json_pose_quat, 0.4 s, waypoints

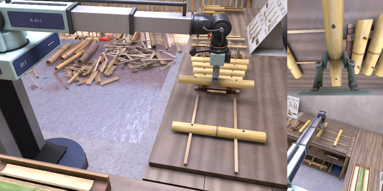R 894 99 110, 0 0 -100, 0 100 0, 41. Camera 889 -838 670, -25 79 -56, 96 26 -6
{"arm": {"position": [0.894, 0.099, 0.110], "rotation": [0.002, 0.001, 1.000, 0.000], "gripper": 0.041}}

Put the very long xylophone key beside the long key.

{"arm": {"position": [0.899, 0.273, 0.131], "rotation": [0.001, 0.001, 1.000, 0.000], "gripper": 0.031}}
